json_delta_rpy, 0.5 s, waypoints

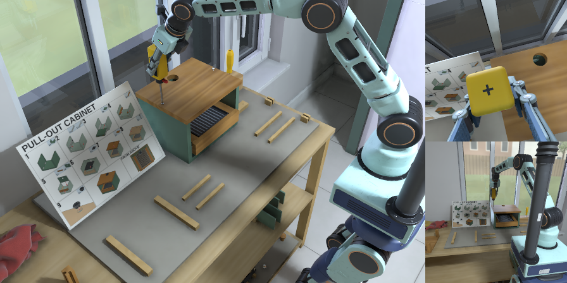R 722 188 372, 49 0 -87, 2 -100 1, 41. Base. Camera -153 956 1119, 47 -56 -68, -76 -64 0

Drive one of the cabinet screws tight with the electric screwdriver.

{"arm": {"position": {"x": -0.3, "y": 0.0, "z": -5.0}, "rotation": {"roll": 0.0, "pitch": 0.6, "yaw": -0.3}, "grip": 0.23}, "base": {"forward": 0.6, "left": 0.0, "turn_left": 0.0}}
